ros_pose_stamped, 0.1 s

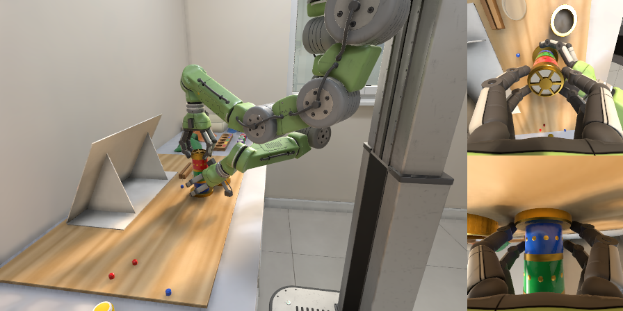R 504 -84 836, 69 -39 -61, 49 87 0, 83, tips 19 -52 147, 18 47 147, -18 40 147, -18 -39 147. L 496 -80 963, 0 0 -100, -99 17 0, 49, tips 18 33 147, 18 -32 147, -18 -31 147, -18 31 147. Base. Camera 232 729 1260, 16 -93 -34, -99 -16 -2
right_pose: {position: {x: 0.5036, y: -0.0843, z: 0.8360}, orientation: {x: 0.230, y: 0.868, z: -0.111, w: 0.425}}
right_gripper: {position: 0.0825}
right_thumb: {thumb_x: 0.0187, thumb_y: -0.0519, thumb_z: 0.1465}
right_index: {index_x: 0.0184, index_y: 0.0467, index_z: 0.1465}
right_middle: {middle_x: -0.0184, middle_y: 0.0399, middle_z: 0.1465}
right_ring: {ring_x: -0.0184, ring_y: -0.0389, ring_z: 0.1465}
left_pose: {position: {x: 0.4964, y: -0.0798, z: 0.9633}, orientation: {x: -0.646, y: 0.764, z: 0.001, w: 0.000}}
left_gripper: {position: 0.0488}
left_thumb: {thumb_x: 0.0184, thumb_y: 0.0333, thumb_z: 0.1470}
left_index: {index_x: 0.0184, index_y: -0.0315, index_z: 0.1471}
left_middle: {middle_x: -0.0184, middle_y: -0.0306, middle_z: 0.1469}
left_ring: {ring_x: -0.0184, ring_y: 0.0307, ring_z: 0.1469}
base: {forward: 0.0000, left: 0.0000, turn_left: 0.000}

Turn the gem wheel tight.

right_pose: {position: {x: 0.5038, y: -0.0847, z: 0.8345}, orientation: {x: 0.228, y: 0.869, z: -0.114, w: 0.425}}
right_gripper: {position: 0.0677}
right_thumb: {thumb_x: 0.0187, thumb_y: -0.0429, thumb_z: 0.1465}
right_index: {index_x: 0.0184, index_y: 0.0347, index_z: 0.1465}
right_middle: {middle_x: -0.0184, middle_y: 0.0309, middle_z: 0.1455}
right_ring: {ring_x: -0.0184, ring_y: -0.0299, ring_z: 0.1455}
left_pose: {position: {x: 0.4967, y: -0.0796, z: 0.9630}, orientation: {x: -0.645, y: 0.764, z: 0.001, w: 0.000}}
left_gripper: {position: 0.0483}
left_thumb: {thumb_x: 0.0183, thumb_y: 0.0332, thumb_z: 0.1470}
left_index: {index_x: 0.0184, index_y: -0.0311, index_z: 0.1468}
left_middle: {middle_x: -0.0184, middle_y: -0.0256, middle_z: 0.1469}
left_ring: {ring_x: -0.0184, ring_y: 0.0287, ring_z: 0.1469}
base: {forward: 0.0000, left: -0.0001, turn_left: 0.000}
